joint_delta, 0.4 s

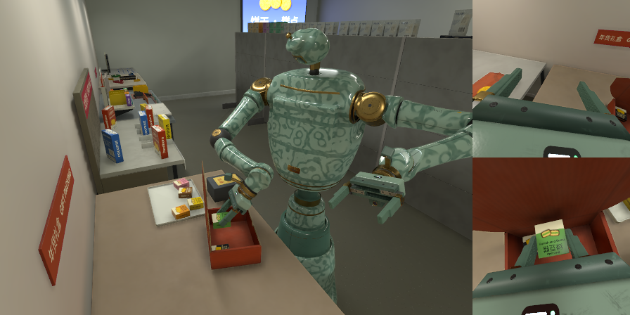R joints 64 8 -89 86 68 -129 -19, 514 -66 116, 54 -41 -73, -61 -79 -1, 54. L joints 32 92 -42 128 4 -35 -89, 514 381 355, 97 -12 -22, -16 -96 -21, 110. Torso joints 389. Base. Camera 1104 552 742, -67 -62 -42, -67 74 -1

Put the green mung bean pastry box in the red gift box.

R488494478454449572467498 B500500500
